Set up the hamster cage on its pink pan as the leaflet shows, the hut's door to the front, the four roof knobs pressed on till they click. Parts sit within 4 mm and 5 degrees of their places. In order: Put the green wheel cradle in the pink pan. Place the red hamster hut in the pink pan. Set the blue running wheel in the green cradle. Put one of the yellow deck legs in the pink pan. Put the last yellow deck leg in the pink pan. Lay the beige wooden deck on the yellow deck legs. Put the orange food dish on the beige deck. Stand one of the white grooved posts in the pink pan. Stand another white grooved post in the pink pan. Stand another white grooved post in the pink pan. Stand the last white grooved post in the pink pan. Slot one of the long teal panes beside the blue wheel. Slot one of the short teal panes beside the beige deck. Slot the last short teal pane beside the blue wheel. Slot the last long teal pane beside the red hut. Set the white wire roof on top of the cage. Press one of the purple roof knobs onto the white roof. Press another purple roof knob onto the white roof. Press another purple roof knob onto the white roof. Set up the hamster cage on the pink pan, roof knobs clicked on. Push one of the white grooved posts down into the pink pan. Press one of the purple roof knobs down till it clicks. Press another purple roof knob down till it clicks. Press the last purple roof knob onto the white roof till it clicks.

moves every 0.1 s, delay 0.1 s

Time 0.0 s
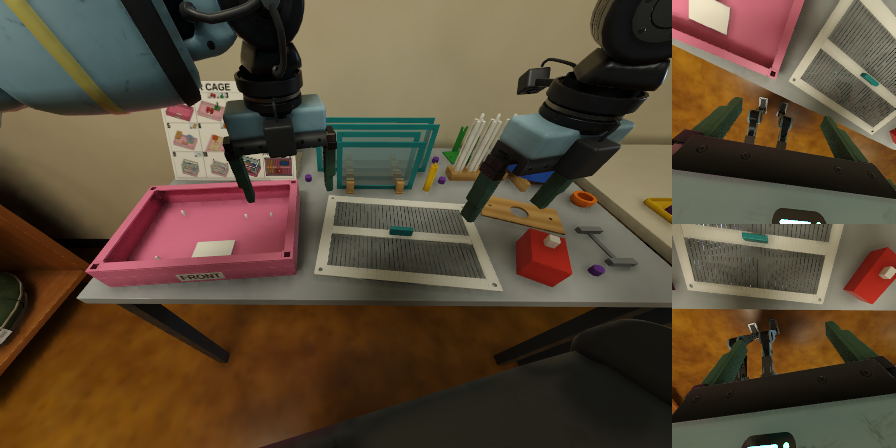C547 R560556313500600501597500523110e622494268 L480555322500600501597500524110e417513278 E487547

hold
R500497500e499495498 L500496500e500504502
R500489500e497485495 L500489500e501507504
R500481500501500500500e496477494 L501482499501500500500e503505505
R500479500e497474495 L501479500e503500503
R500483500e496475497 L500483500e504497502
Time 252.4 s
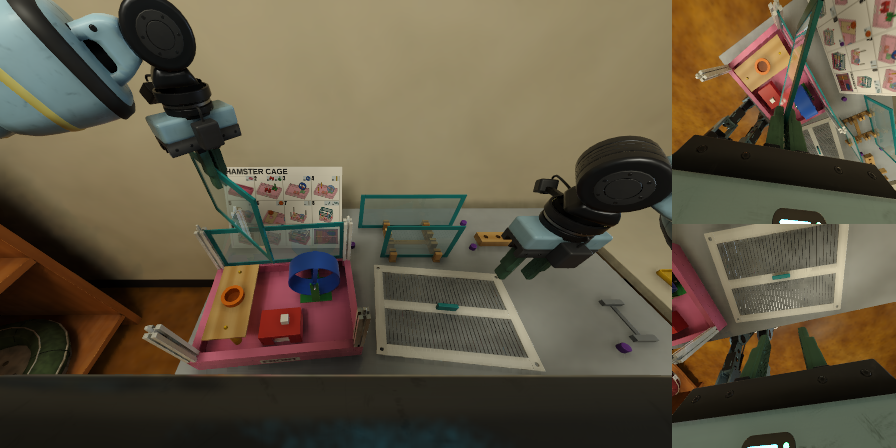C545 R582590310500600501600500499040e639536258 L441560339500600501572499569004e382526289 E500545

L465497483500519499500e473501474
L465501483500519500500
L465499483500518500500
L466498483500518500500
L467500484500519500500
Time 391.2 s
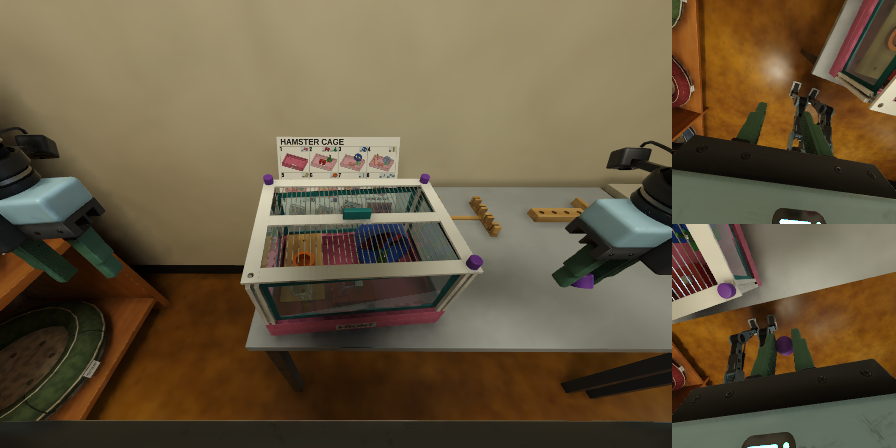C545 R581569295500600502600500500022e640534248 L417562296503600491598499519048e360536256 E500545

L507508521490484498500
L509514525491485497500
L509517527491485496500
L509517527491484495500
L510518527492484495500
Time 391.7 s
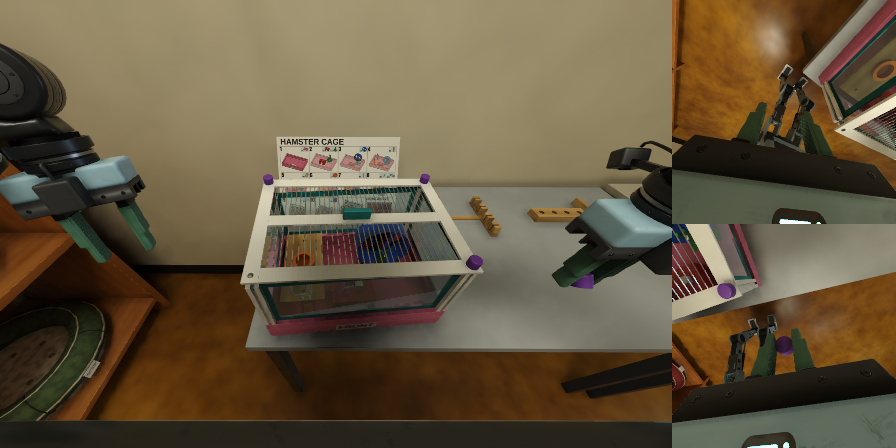C545 R581569295500600502600500500022e640534248 L421568308515596474588499547048e366539267 E500545

L510518528492484495500
L510517529493484494500
L510517529493484494500e510506513
L511518529493484493500
L511517530494485493500
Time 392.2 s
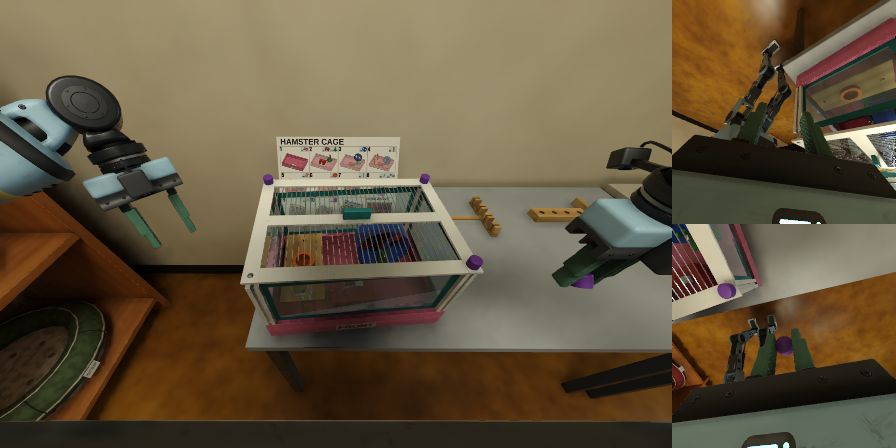C545 R581569295500600502600500500022e640534248 L426578324534588467570500572048e372543276 E500545

L510517530495485492500
L510517530495484492500
R500500500 L510517530495484492500
L511517531496484491500
L511517531497484491500
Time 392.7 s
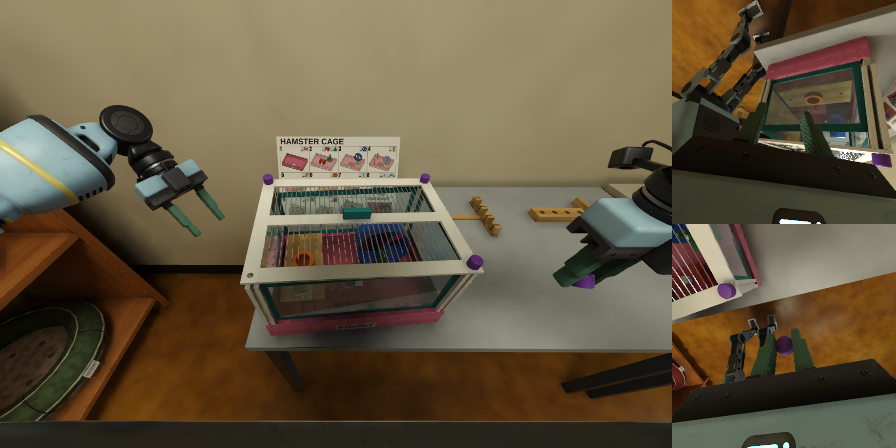C545 R581569295500600502600500500022e640534248 L432587341557577471546499589048e380550283 E500545

L511516532497484491500
L510517532497484491500
L510517532498484490500e515512509
L510516532499484490500
L510516532499484490500
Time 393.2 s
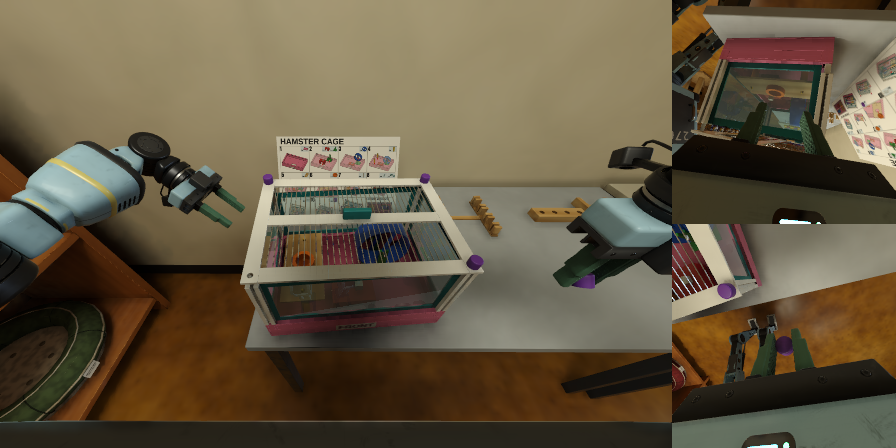C545 R581569295500600502600500500022e640534248 L437596358576564487517499599048e389558289 E500545

L508518528500484490500
L506520522500485492500
L505517513500489494500
L507514506501493496500
L509511502
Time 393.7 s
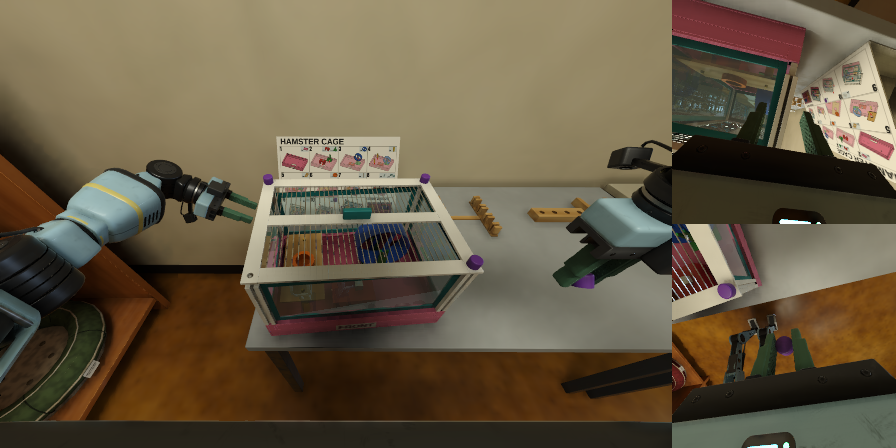C545 R581569295500600502600501500022e640534248 L441606370586551507492500600048e393566289 E500545

L512509501500499499500
L509505501
hold
hold
hold
hold
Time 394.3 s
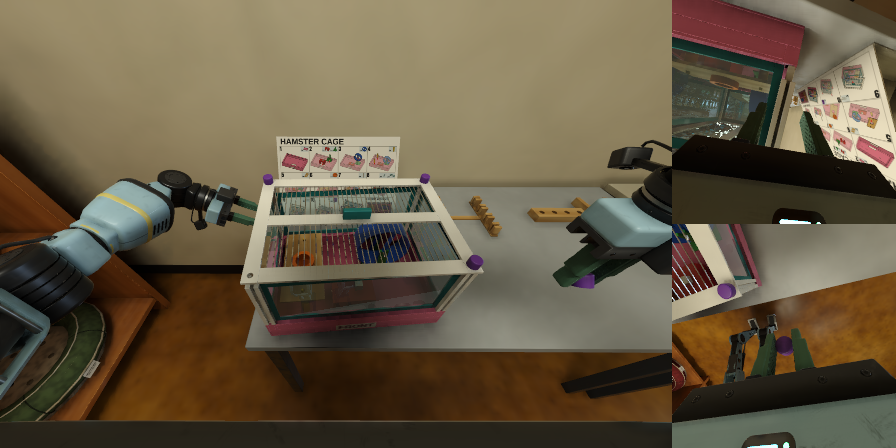C545 R581569295500600502600500500022e640534248 L445609370586550509490500600048e394568290 E500545

L505501499502499502500
L511502499504499503500
L514505499503499502500
L515508501
L513508502500500501500
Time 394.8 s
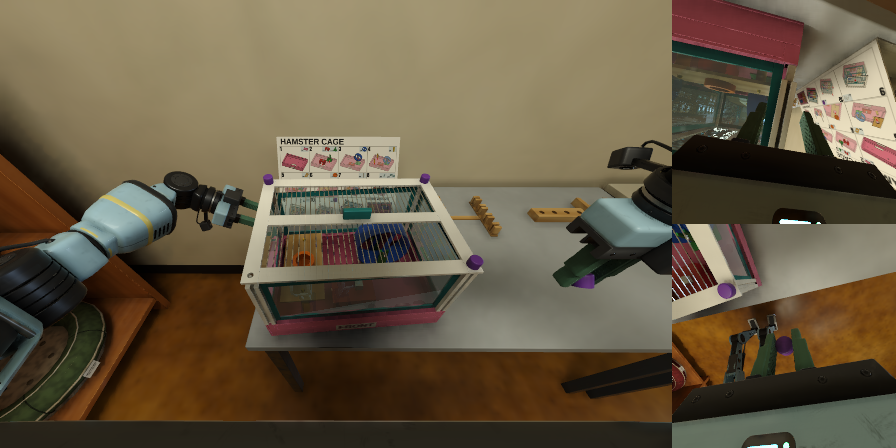C545 R581569295500600502600500500022e640534248 L450611370584552512489495599048e393569288 E500545

L509506501
L504503500
L502501500
hold
L500500500500500500460
L500500500500500500460
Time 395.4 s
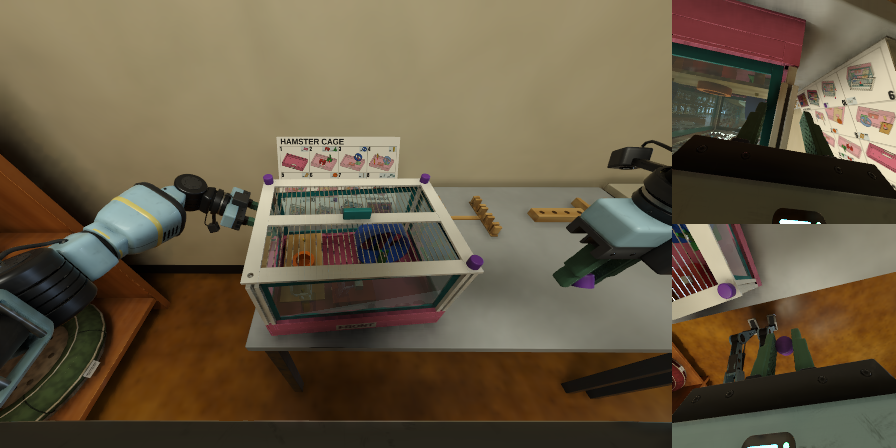C545 R581569295500600502600500500022e640534248 L453613371584553512489495599048e394570289 E500545

L500500500500500500460
L500500500500500500472
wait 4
L500499500
hold
L501498500500500499500
L501499499499500499500
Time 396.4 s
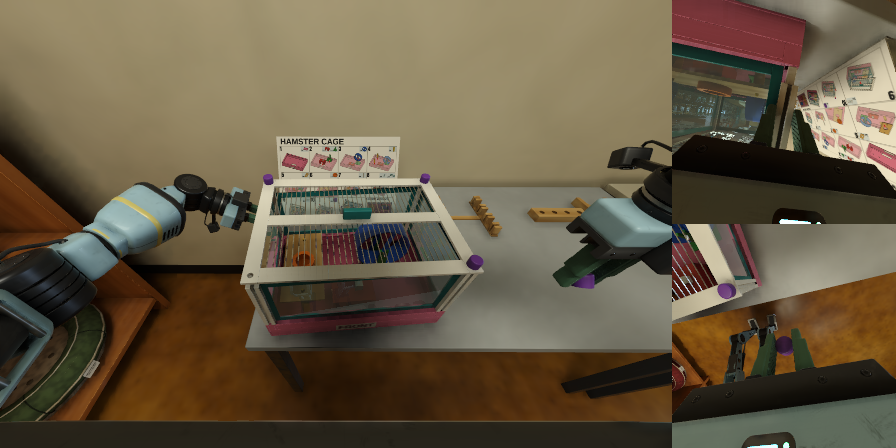C545 R581569295500600502600501500022e640534248 L453613371584553512489495599023e394570289 E500545

L501499499
L501499499499500499500
hold
L501499499
L501499499500500499500
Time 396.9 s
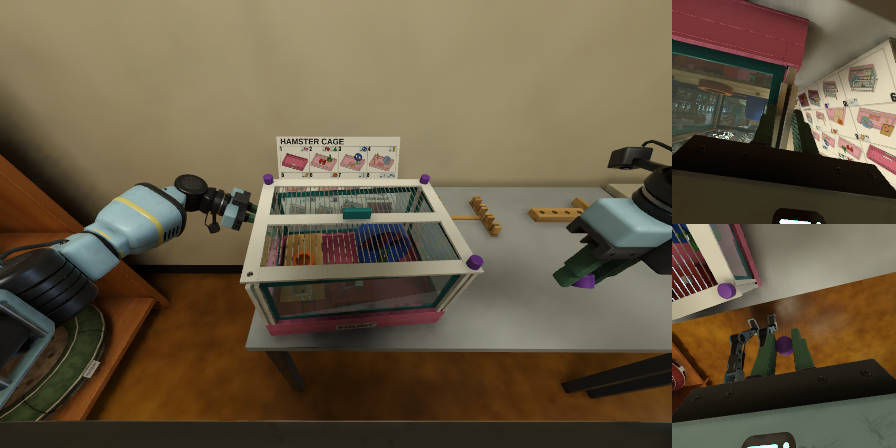C545 R581569295500600502600500500022e640534248 L453613370584552511489497599023e394570289 E500545

hold
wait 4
L501498500
L501497500
hold
hold
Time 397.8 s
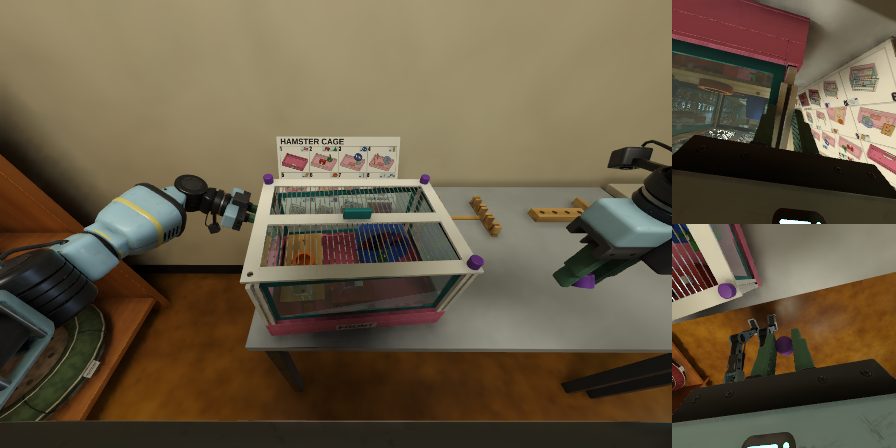C545 R581569295500600502600500500022e640534248 L454612370585552511489497599023e394570289 E500545

hold
L501500499
L501502499499500499500
L501504499
L501504500
L500503500499500499500
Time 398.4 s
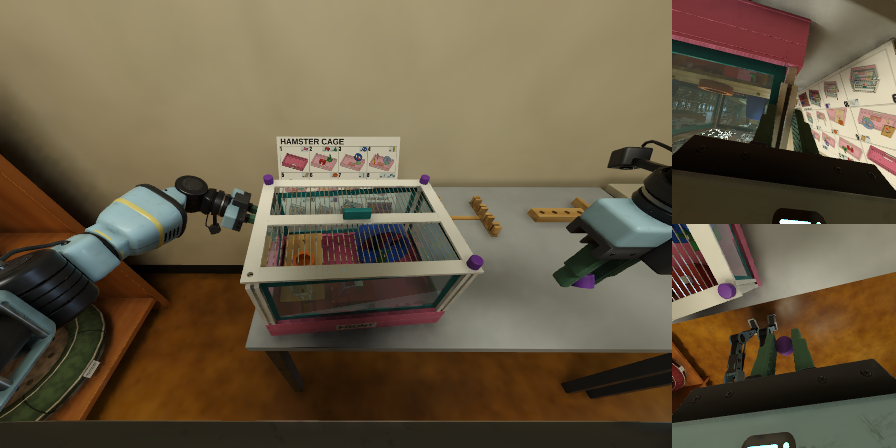C545 R581569295500600502600500500022e640534248 L454613370585552511489498599023e395571289 E500545

L500504500
L500504500
L500503500500500499500
L500504500e502499502
L500505500500500499500
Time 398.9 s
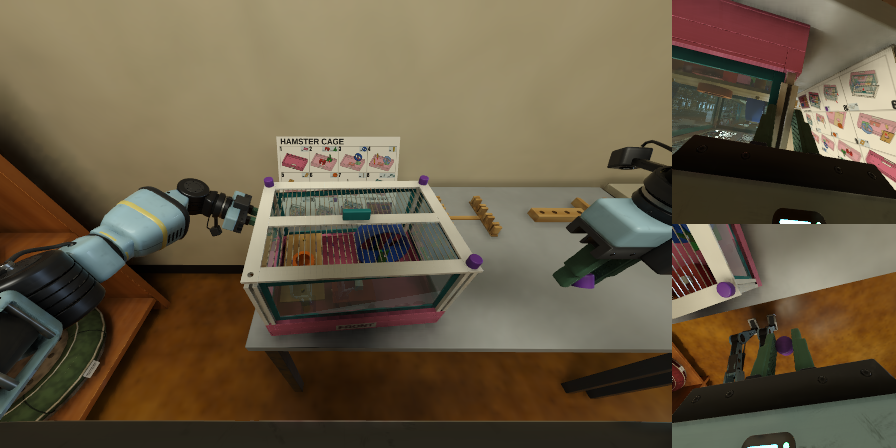C545 R581569295500600502600500500022e640534248 L454615370585551510489499599023e396571290 E500545

L500504500500500499500
L500504500
L500505500
L500505500
L500505500
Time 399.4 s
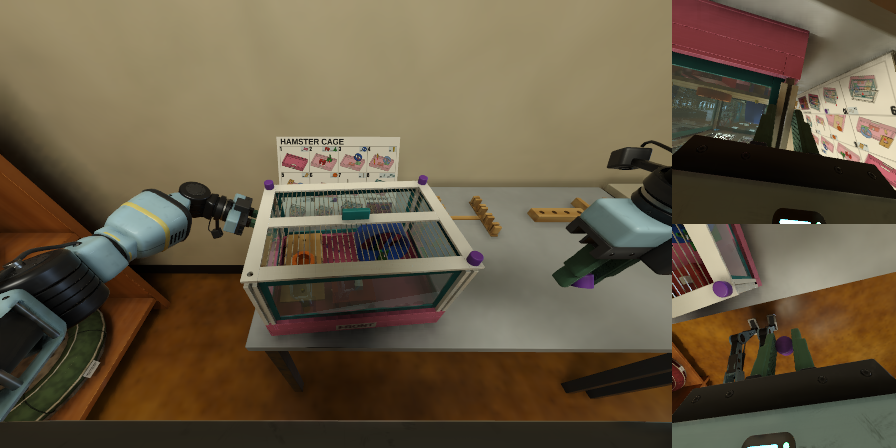C545 R581569295500600502600501500022e640534248 L453618370586551510489499599023e398572290 E500545

L500504501
L500503500
hold
hold
hold
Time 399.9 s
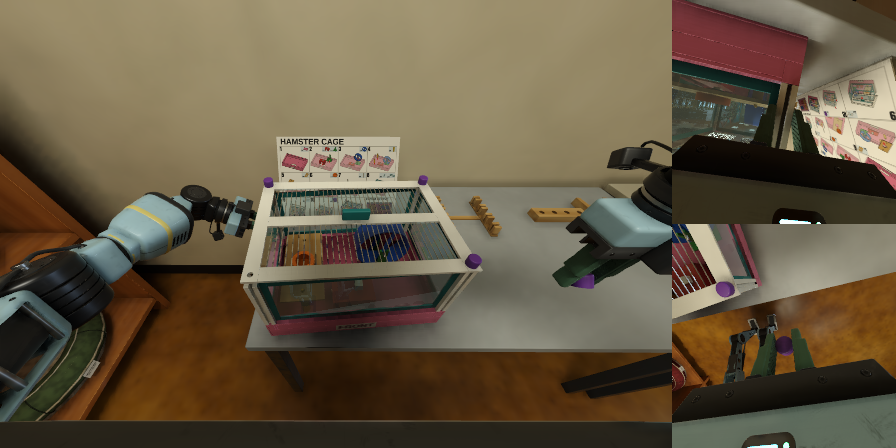C545 R581569295500600502600501500022e640534248 L453620370586550510489499599023e398573290 E500545

hold
L500501501
hold
hold
L500501500
hold
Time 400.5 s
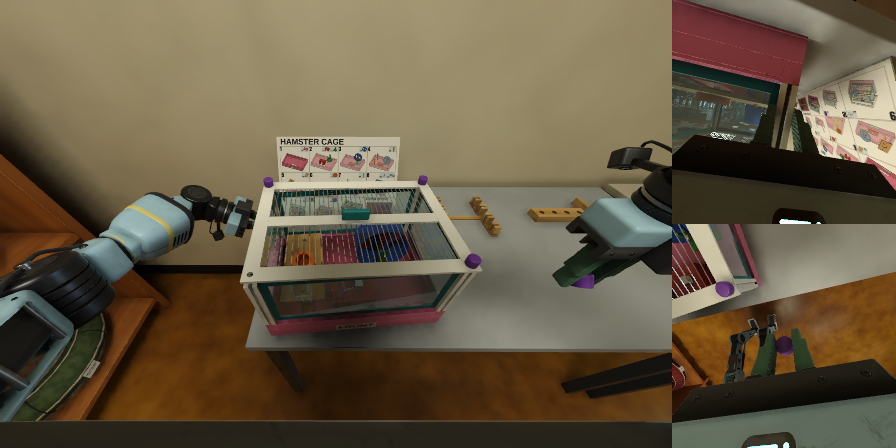C545 R581569295499600502600501500022e640534248 L453620370586550510489499599023e399573290 E500545

hold
L500501500500500500527
hold
hold
hold
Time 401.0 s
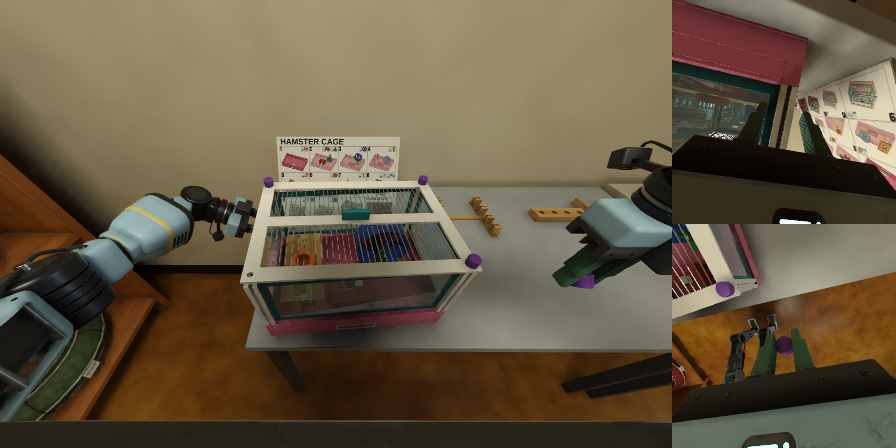C545 R581569295500600502600501500022e640534248 L453620370586550510489499599050e399573290 E500545

hold
hold
R501504504501500500500 L496498500
R503511510504500500500 L490494499
R504520518507500500500 L486485499
R506530527510500500500e503506497 L485472499
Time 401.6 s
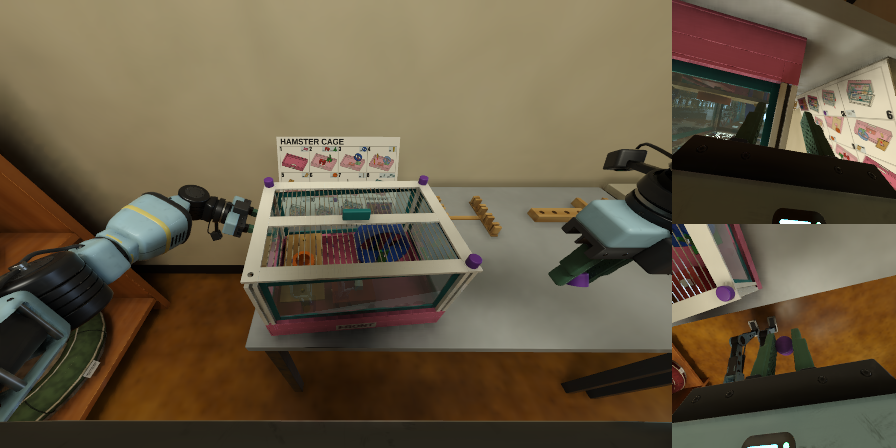C545 R582572298500600506600500500022e641536247 L451618370586550510489499599050e396572289 E500545

R507536533512500500500 L489460499
R508538535513500500500 L496451499
R508539536513501500500 L500446500e486474499
R508540536514501500500 L500445500e489472500
R508539536514500500500 L500446500
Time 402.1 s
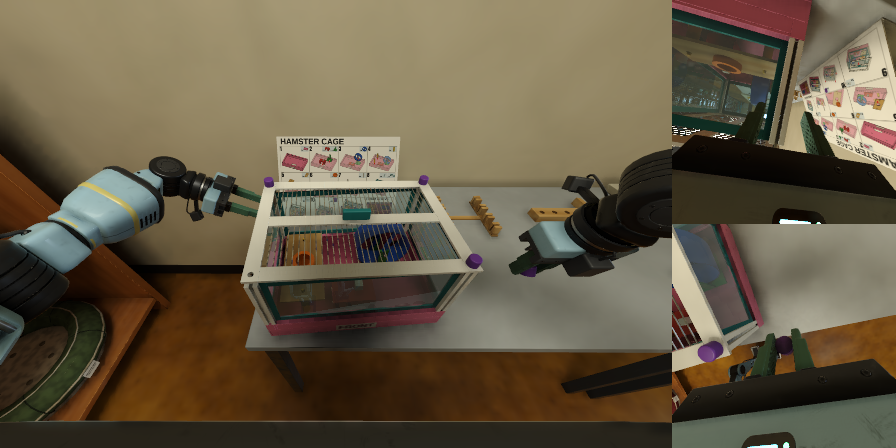C545 R586592316500596527600500499022e641541247 L447593370586550510489499599050e387559288 E500545

R508539536514500500500 L500445500
R508539536514500500500 L500445500500501501500
R508539536514500501500 L501445499500502501500
R508539535513500501500 L502446495500505503500e506469505
R508539535513500500500e493513516 L503449491500509505500
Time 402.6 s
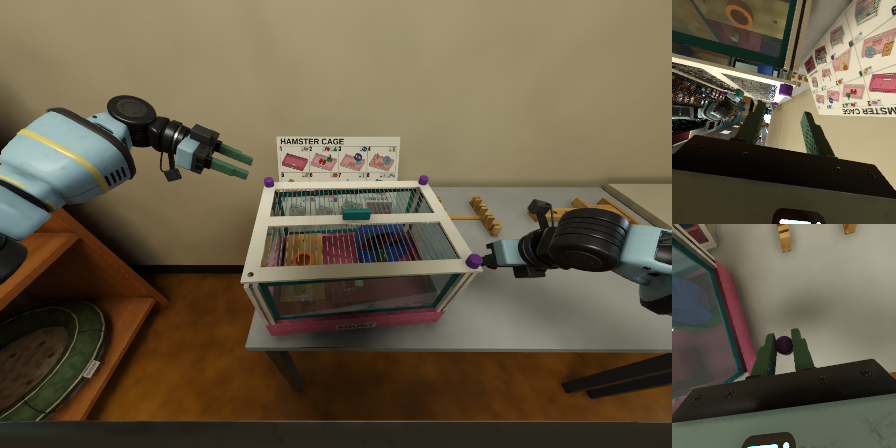C545 R591614335500587550600500499022e639548252 L447563369586551508491499600050e387545290 E500545

R508538535514500500500e491514518 L504458487500512507500
R508539536514501500500 L504473484500514509500
R506537529511501500500 L503485483501516510500
R503533517506500500500 L503495483501516510500
R502526509503500500500 L504500482502516510500
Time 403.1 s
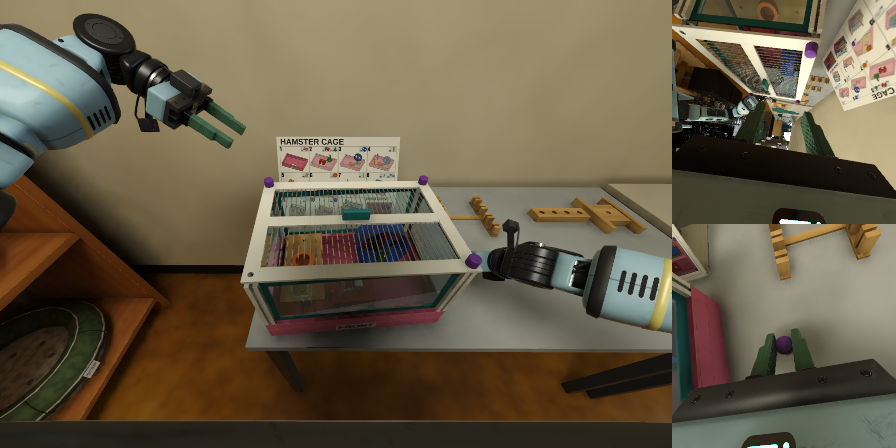C545 R595635352501574567600500499022e634558261 L449546361576564489516498599050e396533294 E500545

R501518504502500500500 L503505482503517510500
R501511501 L503507484503517510500
L503508487503516510500
L503507489504516509500
L502507491505516508500
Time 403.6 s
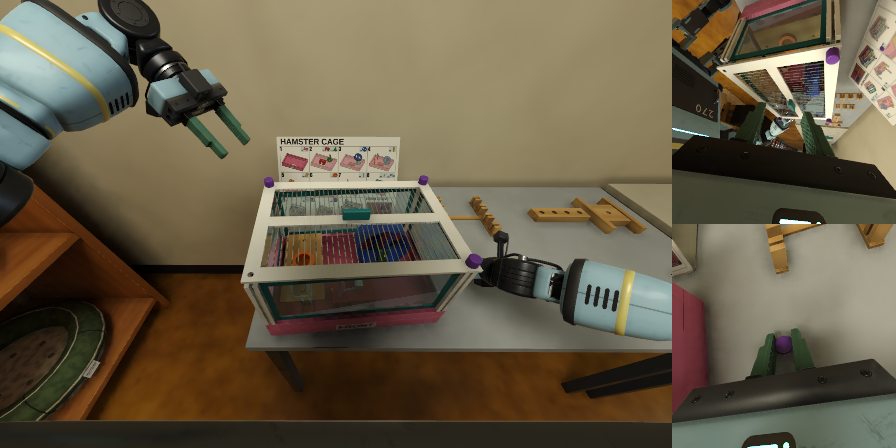C545 R595642354501573569600500499022e632561262 L451550352556578472546499589050e402530297 E500545

L502508494506516508500
L502508497506516508500
L503508499506516508500
L502507502507516508500e513491502
L502507505508516507500e513486501
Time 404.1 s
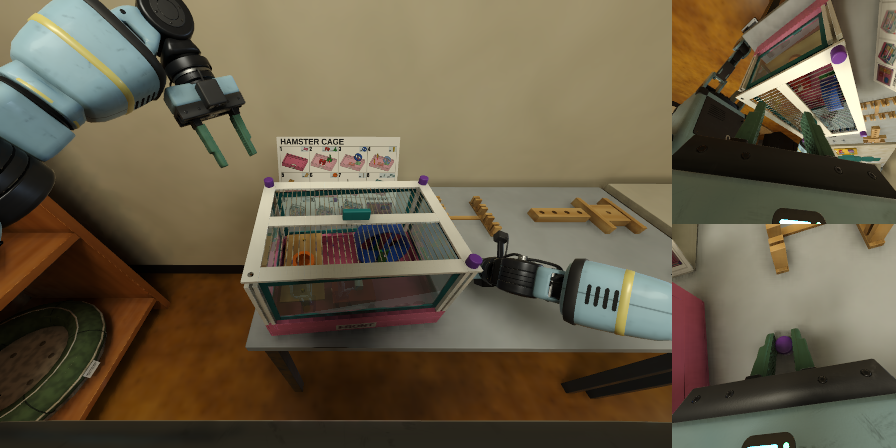C545 R595642354501573569600500499022e632561262 L453554350534588468571499571050e409527299 E500545

L502507507508516506500e514489502
L502507509508516506500
L502508512508516506500
L502506514509516505500
L503507516510516504500
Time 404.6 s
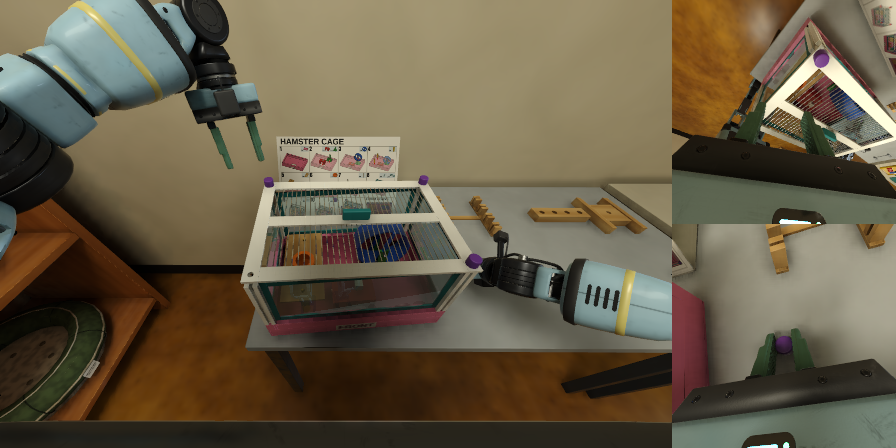C545 R595642354501573569600500499022e632561262 L454558355514596475589499545050e417523300 E500545

L503507517510516503500
L503507517510516503500
L504507518510516503500
L504507518510515502500
L503510516509514501500
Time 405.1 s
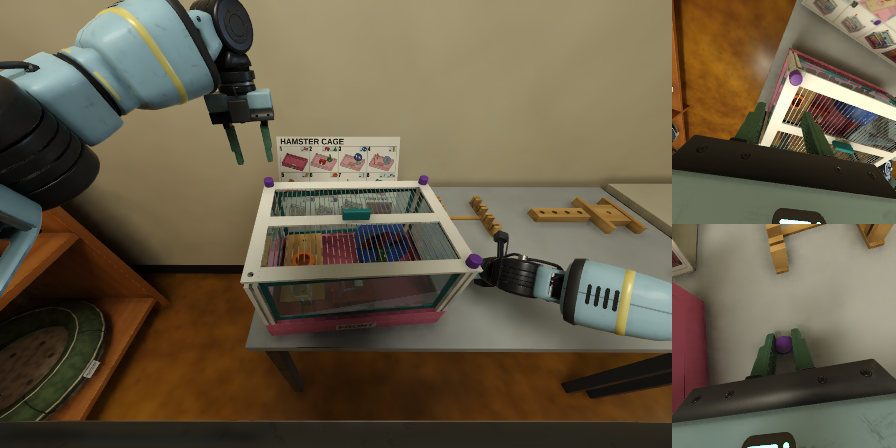C545 R595642354501573569600500499022e632561262 L455561365502600491599499516050e422524301 E500545

L502517513508512500500
L502520509505508500500e494507500
L501518504502504500500e496504500
R500500500 L501511501501501500500
L500505500
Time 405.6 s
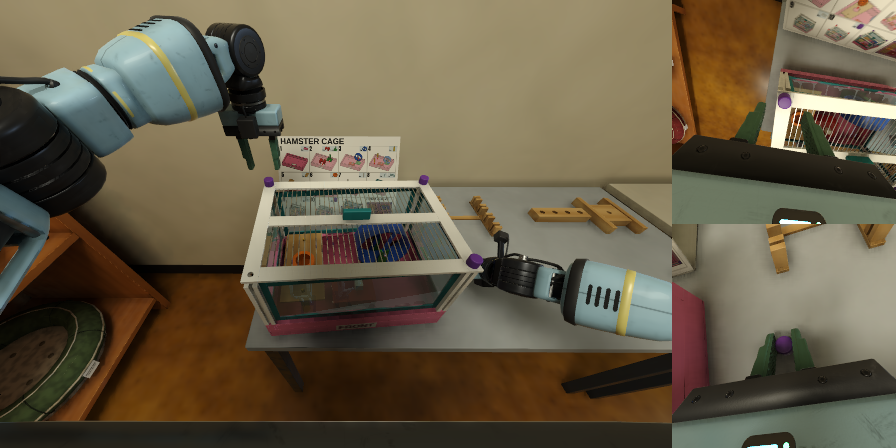C545 R595642354501573569600500499022e632561262 L457570370501600501600499500050e420526301 E500545

hold
hold
hold
L500511501
L500522502
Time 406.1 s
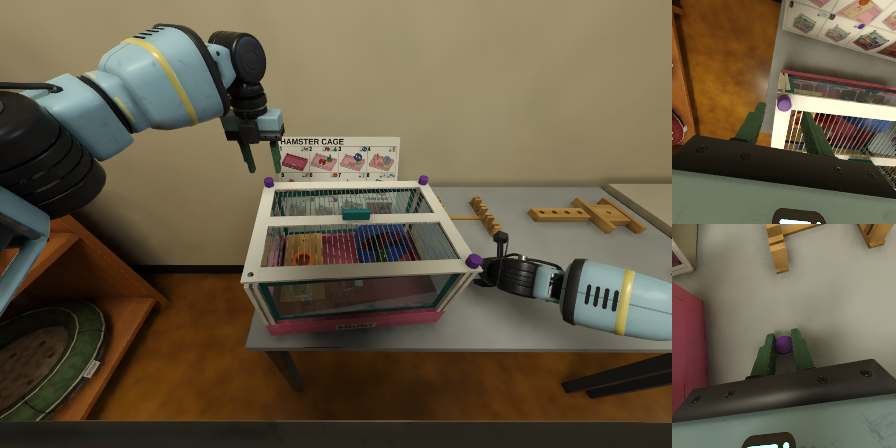C545 R595642354501573569600500499022e632561262 L457572370501600502600499500050e420528302 E500545

L500525501
L500518501
L500510500
hold
hold
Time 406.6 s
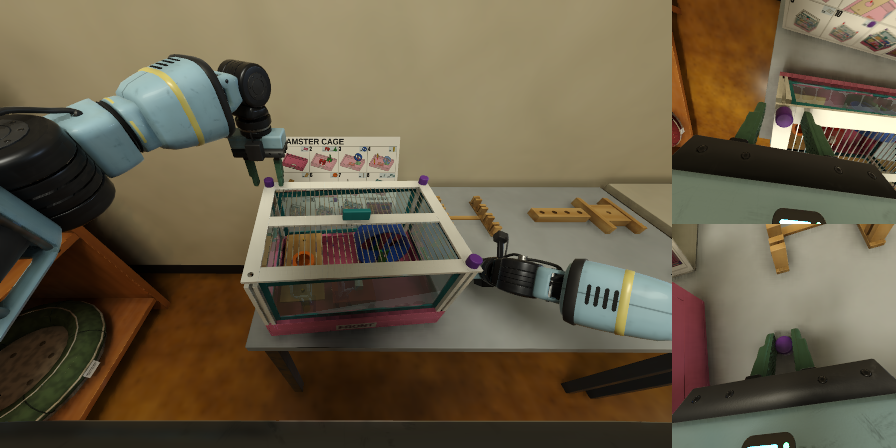C545 R595642354501573569600500499022e632561262 L457580370501600501600499500050e419532302 E500545

L500500500500500500460
L500500500500500500460
L500500500500500500460
L500500500500500500468
hold
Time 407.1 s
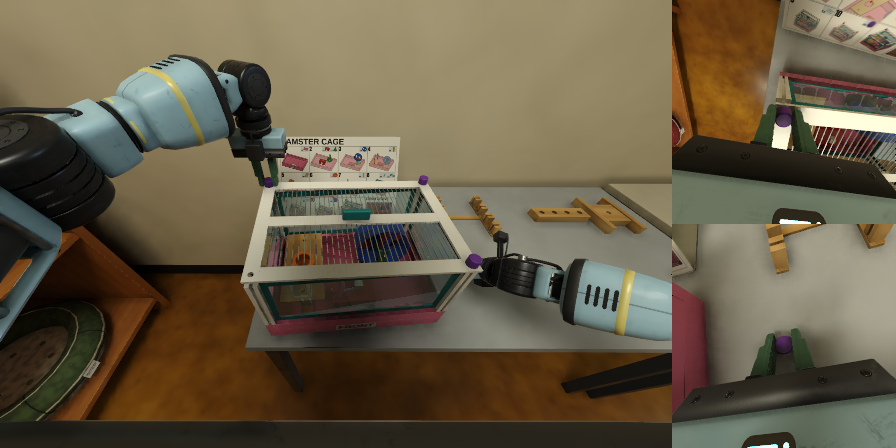C545 R595642354501573569600500499022e632561262 L456580370501600501600499501022e419532302 E500545

hold
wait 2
L500494500
L500487500
L501482500
L500483500
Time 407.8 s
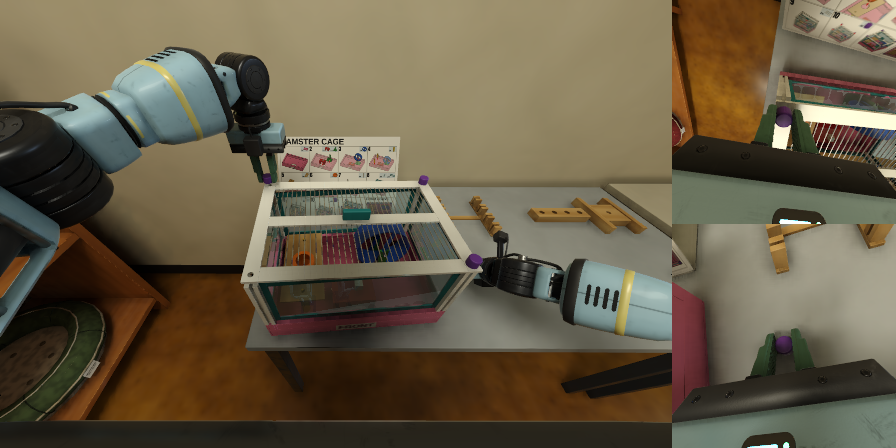C545 R595642354501573569600500499022e632561262 L457576370501600501600499500022e420530302 E500545

L500490500
hold
hold
hold
R500501500
R500503501
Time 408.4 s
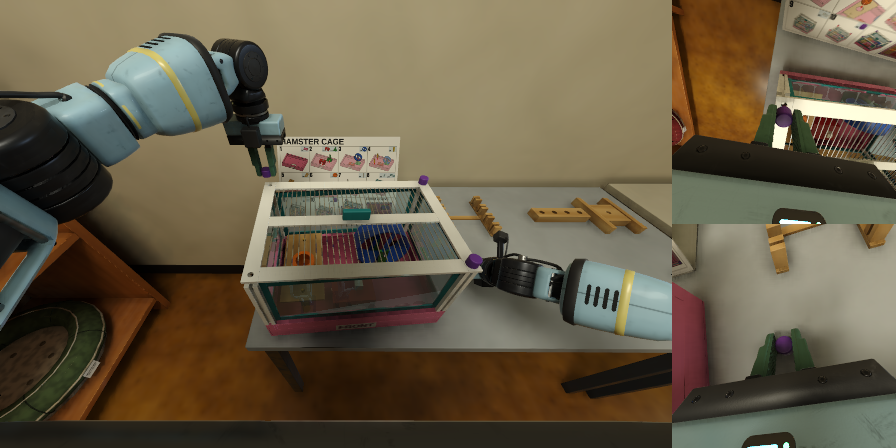C545 R595642354501573569600500499022e632561262 L457573370501600501600499500022e420529302 E500545

R500505501
R500505501
R500504502
R500504502
R500505501
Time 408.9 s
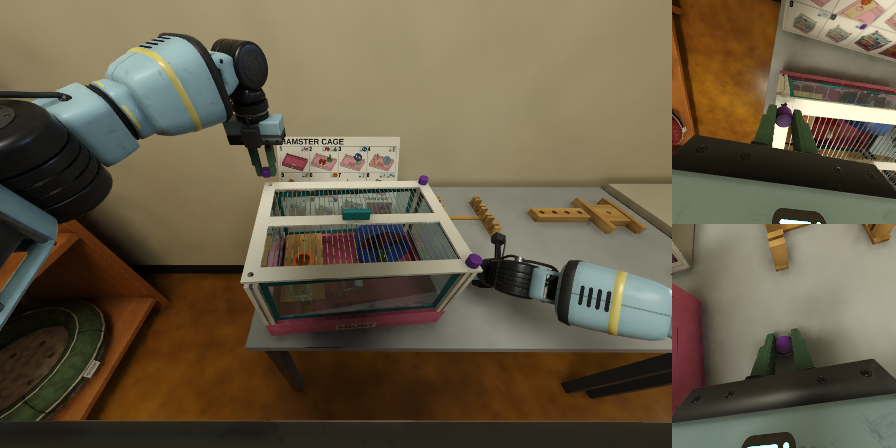C545 R595645354501573569600500499022e631563263 L457573370501600501600499500022e420529302 E500545

R500506501
hold
R499502500
hold
R500500500
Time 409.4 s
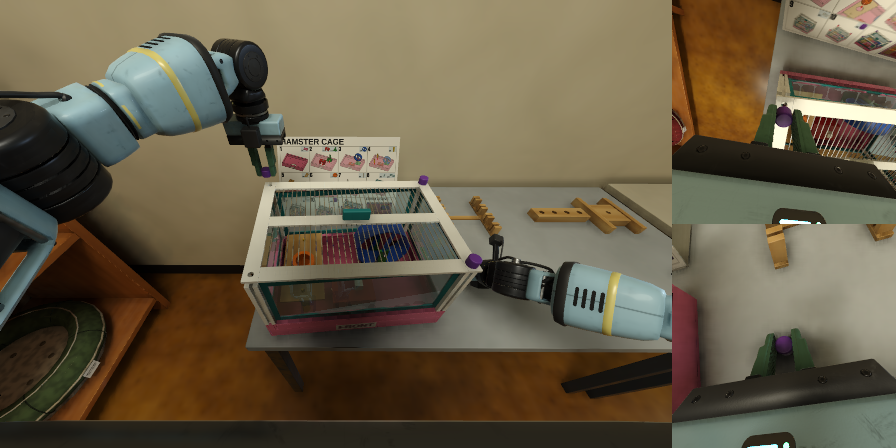C545 R595646355501572569600499499022e631564264 L457573370501600501600499501022e420529302 E500545

hold
hold
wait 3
R499500500500500500523
hold
hold
